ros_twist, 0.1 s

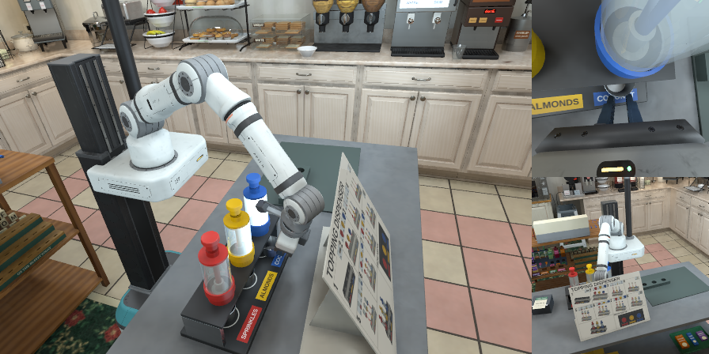R 590 -200 44, -32 26 -91, 3 96 27, 20. Base. Camera 799 -819 690, -31 78 -54, 94 33 -6

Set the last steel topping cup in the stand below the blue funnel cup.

twist: {linear: {x: -0.020, y: 0.003, z: -0.002}, angular: {x: 0.05, y: 0.25, z: 0.08}}
gripper: {position: 0.020}
cmd_vel: {linear: {x: 0.000, y: 0.000}, angular: {z: 0.00}}
